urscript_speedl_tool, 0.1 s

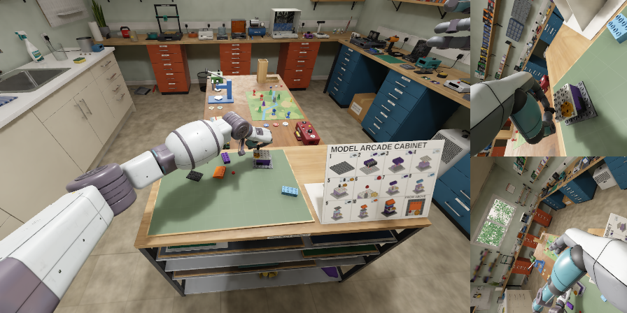R 382 53 408, -74 12 66, 65 38 66, 119, tips 21 -14 152, 30 130 154, 6 130 155. L 112 585 694, -2 88 47, -97 10 -23, 3, tips 24 -40 133, 27 -71 135, 9 -56 79. Camera 670, 0 69 73, 100 0 0

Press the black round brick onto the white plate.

speedl(in_tool([0.000, 0.001, 0.000, 0.00, 0.00, 0.00]), a=5) # right
rq_move(0) # right
set_thumb([0.000, 0.000, 0.000]) # right
set_index([0.000, 0.000, 0.000]) # right
set_middle([0.000, 0.000, 0.000]) # right
speedl(in_tool([0.000, -0.001, 0.009, 0.00, 0.00, 0.00]), a=5) # left
rq_move(255) # left
set_thumb([0.000, 0.000, 0.000]) # left
set_index([0.000, 0.000, 0.000]) # left
set_middle([0.000, 0.000, 0.000]) # left
